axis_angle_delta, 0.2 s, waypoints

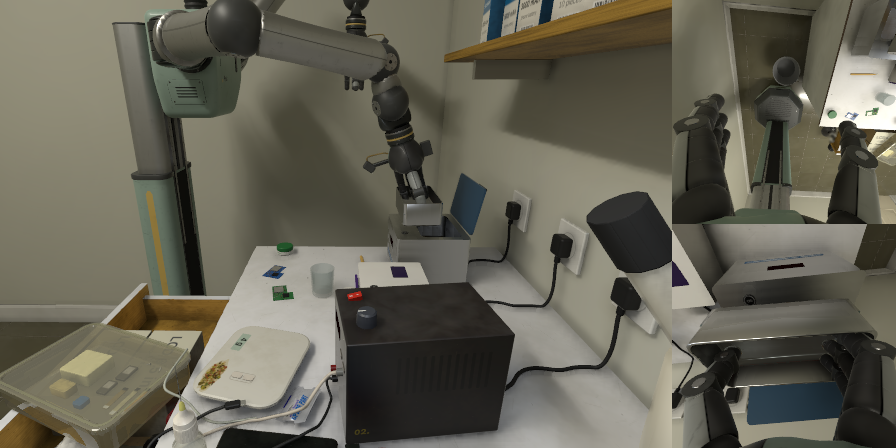R 656 -402 175, 33 3 -94, 0 100 3, 95, tips 0 -60 146, 23 52 147, 0 52 147, -23 52 147. L 517 -26 431, 0 0 -100, 0 -100 0, 126, tips 0 76 145, 23 -74 147, 0 -74 147, -23 -74 147. Camera 481 -1253 427, -2 94 -34, 100 2 0

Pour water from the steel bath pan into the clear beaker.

right position: -4.1 -0.8 -0.1; rotation: 0.79 -0.60 0.11 2.6; gripper: 12.6; thumb: 0.0 -2.6 -1.0; index: 0.0 1.4 -0.3; middle: 0.0 1.7 -0.4; ring: 0.0 1.6 -0.4
left position: 0.0 0.0 0.0; rotation: -0.43 -0.90 0.04 0.1
